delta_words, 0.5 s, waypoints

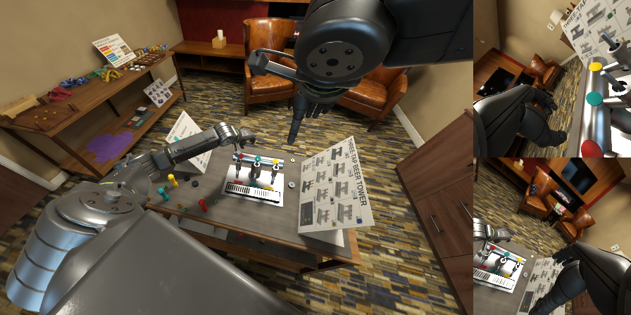R 126 205 257, 0 100 0, 49 0 87, 81, tips 13 -10 103, 18 89 104, 3 90 105, -11 90 102, -24 88 86. L 51 535 526, 7 95 31, -82 23 -52, 36, tips 13 -15 105, 20 -64 106, 6 -64 106, -8 -34 55, -18 -33 50. Base. Camera 774, 0 77 64, 100 0 0

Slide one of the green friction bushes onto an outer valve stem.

R right 0 L left 203 up 16 away 9 tipaway 12 ccw 17 tipright 9 open 1t500500500r500500500l500500499 B500500500
